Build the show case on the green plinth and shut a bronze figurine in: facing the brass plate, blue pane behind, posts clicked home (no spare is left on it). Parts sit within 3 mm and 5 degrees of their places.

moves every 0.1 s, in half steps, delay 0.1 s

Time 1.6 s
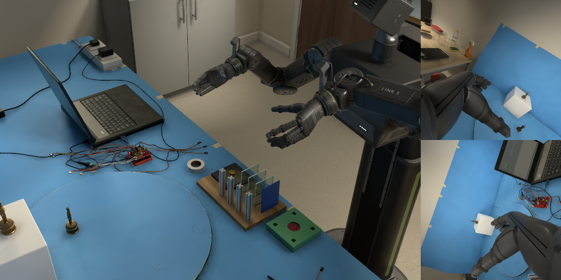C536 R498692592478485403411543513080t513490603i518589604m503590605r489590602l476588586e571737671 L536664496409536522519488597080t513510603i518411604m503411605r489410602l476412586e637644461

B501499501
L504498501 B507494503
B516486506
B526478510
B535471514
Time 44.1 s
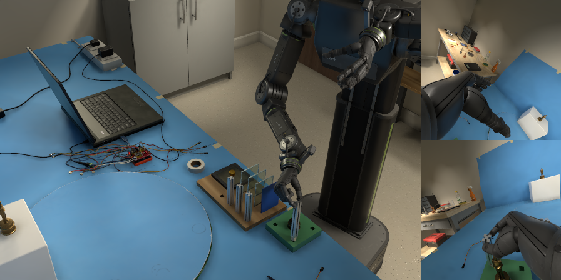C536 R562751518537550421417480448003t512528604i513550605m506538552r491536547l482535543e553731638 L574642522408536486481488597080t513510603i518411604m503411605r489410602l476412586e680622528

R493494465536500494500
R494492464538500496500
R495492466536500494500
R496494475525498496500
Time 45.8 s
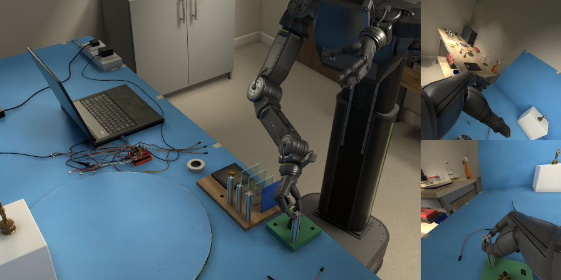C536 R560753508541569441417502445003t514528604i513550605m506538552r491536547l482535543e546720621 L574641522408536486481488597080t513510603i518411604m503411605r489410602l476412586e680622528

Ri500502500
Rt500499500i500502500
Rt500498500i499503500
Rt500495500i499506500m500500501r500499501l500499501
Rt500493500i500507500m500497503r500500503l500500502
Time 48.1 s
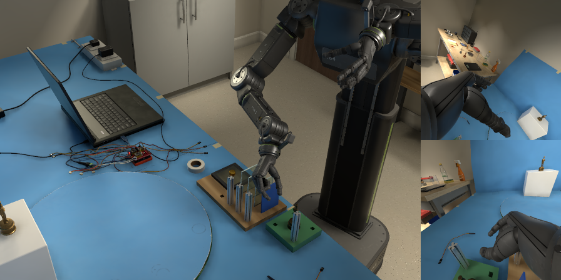C536 R543746524539571441416501446015t513519604i513559605m506537562r492534556l482533550e532717635 L574642522408536486481488597080t513510603i518411604m503411605r489410602l476412586e680622528

R403496592503502502500e441464591
R410500585503502502500
R418504579
R425508572503500502500
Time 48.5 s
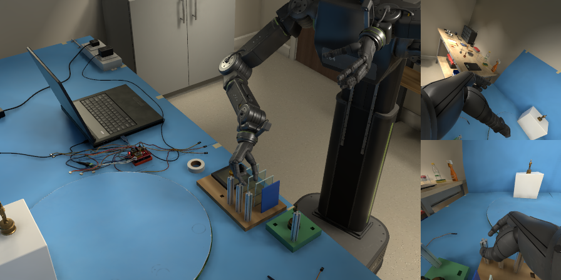C536 R526745538537573442416500446015t513519604i513559605m506537562r492534556l482533550e522712650 L574642522408536486481488597080t513510603i518411604m503411605r489410602l476412586e680622528

R433512565503500502500
R445510551
R466508532
hold
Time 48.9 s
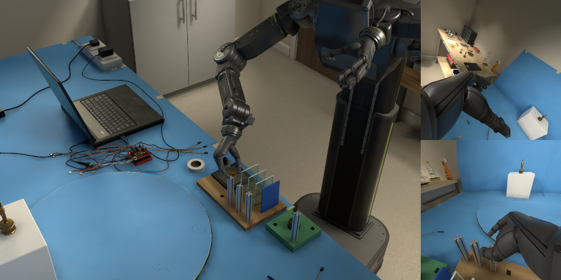C536 R515747548536574443415500447015t513519604i513559605m506537562r492534556l482533550e518708660 L573642522408536486481488597080t513510603i518411604m503411605r489410602l476412586e680622528

hold
hold
hold
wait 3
R503498500
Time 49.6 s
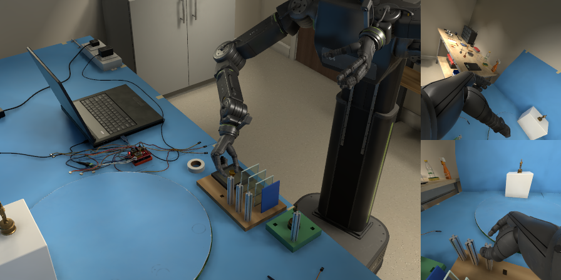C536 R514747549536574443415500447015t513519604i513559605m506537562r492534556l482533550e517707662 L573642522408536486481488597080t513510603i518411604m503411605r489410602l476412586e680622528

hold
hold
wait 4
R503514502
R502528504
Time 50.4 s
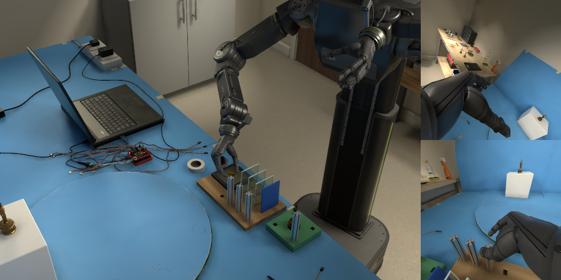C536 R514747549536574443415500447015t513519604i513559605m506537562r492534556l482533550e517707662 L574642522408536486481488597080t513510603i518411604m503411605r489410602l476412586e680622528

R502540504
R500540503
R502528501
hold
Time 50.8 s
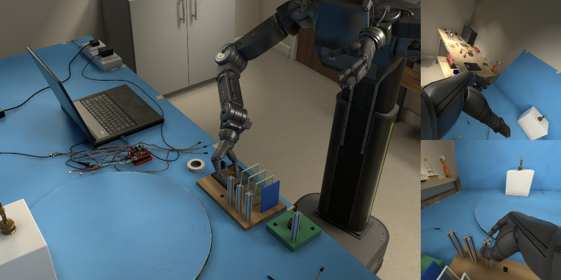C536 R515753549536574443416500446015t513519604i513559605m506537562r492534556l482533550e519709662 L574642522408536486481488597080t513510603i518411604m503411605r489410602l476412586e680622528

hold
Rt500503500i500498500
Rt500505500i500496500
Ri500495500
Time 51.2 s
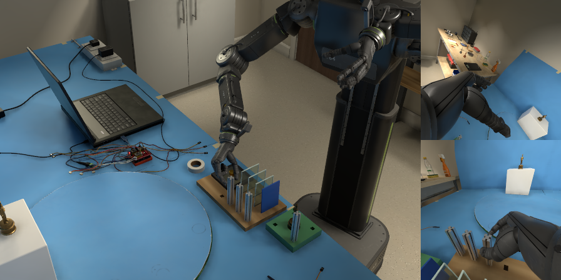C536 R515755549536574443416500447014t513521604i513558605m506537562r492534556l482533550e520710661 L574642522408536486481488597080t513510603i518411604m503411605r489410602l476412586e680622528

Rt499504500i500495500
Rt499504500i500495500
Rt499504500i500495500
Rt500504500i500495500
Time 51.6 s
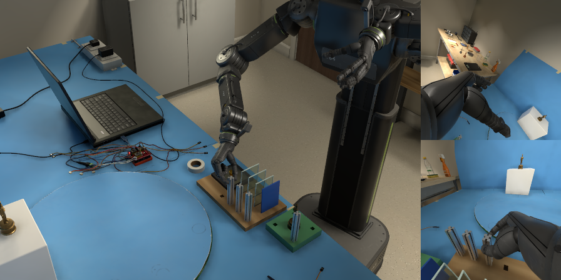C536 R515755549536574443415500447007t513525604i513553605m506537562r492534556l482533550e520710661 L574642522408536486481488597080t513510603i518411604m503411605r489410602l476412586e680622528

Rt500501500i500499500
Rt501506498i501494498r500500499
Rt501512496i502488496m500500497r500500497l500500498
Rt502515495i503485494l501500498
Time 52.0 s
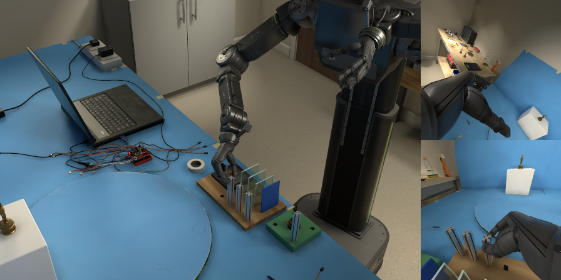C536 R515755549536574443415500447004t512527604i513551605m506537562r492534555l482533550e520710661 L574642522408536486481488597080t513510603i518411604m503411605r489410602l476412586e680622528

hold
Rt502515495i503485494m500500497r500500498l501501498
Ri502486495r500500498
Rm500500497r500500498l500500498
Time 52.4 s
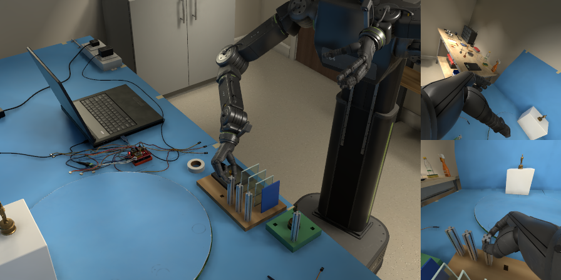C536 R515755549536574443415500447003t513528604i515549605m506537558r492534552l483533547e520710661 L574642522408536486481488597080t513510603i518411604m503411605r489410602l476412586e680622528

hold
Rm500500498r500500498l500500498
R502488501
R502472501i501485494m500500498r500500498l500501498e487484501
R502442501
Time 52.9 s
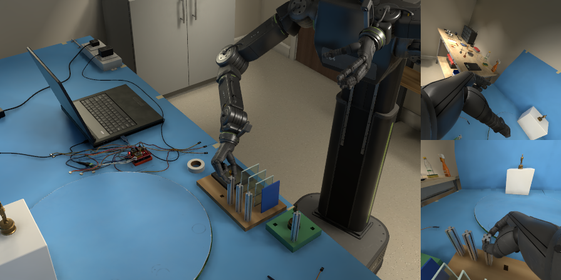C536 R515755549536574443415500447002t513528604i515550606m506537555r492534550l482533545e519710661 L573642522408536486481488597080t513510603i518411604m503411605r489410602l476412586e680622528

R502408501
R502380501m500501499r500501499l500501499
R500368503
R506364502e467444498
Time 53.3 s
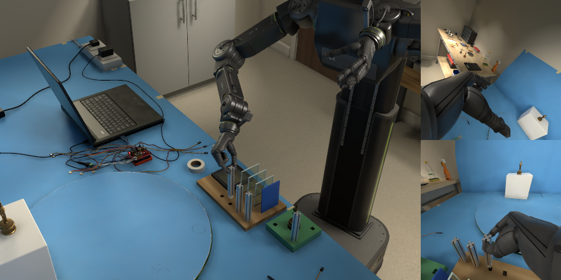C536 R515742549536574443415500447003t513528604i513550605m506537554r492534549l482534544e516705662 L573642522408536486481488597080t513510603i518411604m503411605r489410602l476412586e680622528

R516364499e470448490
R538382488494498501500r500501499e481466479
R571412478489498502500e498496466
R601452467486498502500e514526453
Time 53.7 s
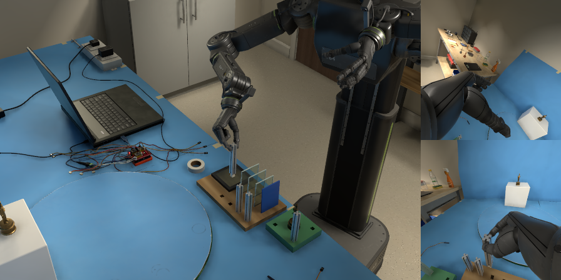C536 R516720549535574443415500447003t513528604i513550605m506538553r492535548l482535543e511697661 L573642522408536486481488597080t513510603i518411604m503411605r489410602l476412586e680622528

R619486463483498503500e530550445
R628508460482498501500e544566443
R630518458480498503500e555572441
R630522458480498503500e564572440
